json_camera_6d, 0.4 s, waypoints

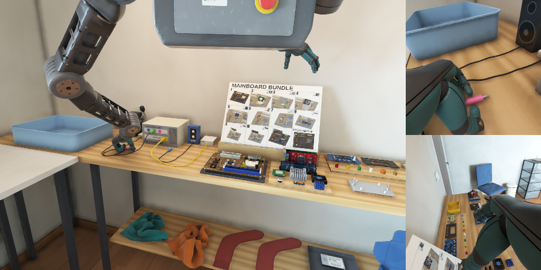R 374 -263 945, 42 65 64, 74 17 -65, 96, tips 15 -12 123, 21 106 124, 4 106 125, -13 107 122. L -369 76 1211, 14 75 65, 94 12 -33, 12, tips 17 -28 107, 18 -66 108, 6 -43 74, -10 -40 66. Camera 1257, 2 -95 -30
{"right": {"position": [0.374, -0.263, 0.945], "rotation": [0.531, -0.743, 0.407, 0.737, 0.169, -0.654], "gripper": 0.096, "thumb": [0.015, -0.012, 0.123], "index": [0.021, 0.106, 0.124], "middle": [0.004, 0.106, 0.125], "ring": [-0.013, 0.107, 0.122]}, "left": {"position": [-0.369, 0.076, 1.211], "rotation": [0.325, -0.650, 0.687, 0.936, 0.116, -0.333], "gripper": 0.012, "thumb": [0.017, -0.028, 0.107], "index": [0.018, -0.066, 0.108], "middle": [0.006, -0.043, 0.074], "ring": [-0.010, -0.040, 0.066]}}

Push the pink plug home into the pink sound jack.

{"right": {"position": [0.374, -0.263, 0.945], "rotation": [0.531, -0.743, 0.407, 0.737, 0.169, -0.654], "gripper": 0.096, "thumb": [0.015, -0.012, 0.123], "index": [0.021, 0.106, 0.124], "middle": [0.004, 0.106, 0.125], "ring": [-0.013, 0.107, 0.122]}, "left": {"position": [-0.369, 0.076, 1.211], "rotation": [0.325, -0.641, 0.695, 0.936, 0.114, -0.333], "gripper": 0.003, "thumb": [0.017, -0.032, 0.107], "index": [0.018, -0.058, 0.108], "middle": [0.006, -0.044, 0.074], "ring": [-0.010, -0.040, 0.066]}}
